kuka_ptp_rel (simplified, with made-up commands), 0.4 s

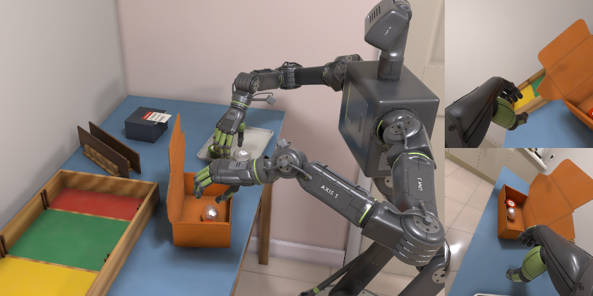R joints 48 56 -47 119 73 -69 0, 434 -171 130, 1 0 -100, 62 79 1, 68, tips 15 5 124, 21 88 125, 4 88 126, -13 89 122, -28 90 109. L joints 61 74 -49 119 58 -46 34, 534 274 279, 45 -15 -88, -84 27 -48, 32, tips 15 -23 124, 21 -71 125, 4 -71 125, -12 -71 122, -27 -73 109. Torso joints 476. Base. Camera 581 1249 996, -7 -85 -52, -100 8 -1

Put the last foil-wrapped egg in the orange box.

R: PTP_REL {A1 -9.07, A2 12.56, A3 3.79, A4 -4.94, A5 20.41, A6 5.23, A7 -33.81}
R: GRIP(68.4)
L: PTP_REL {A1 0.02, A2 -0.08, A3 -0.03, A4 -0.08, A5 0.00, A6 -0.02, A7 -0.04}
L: GRIP(33.0)
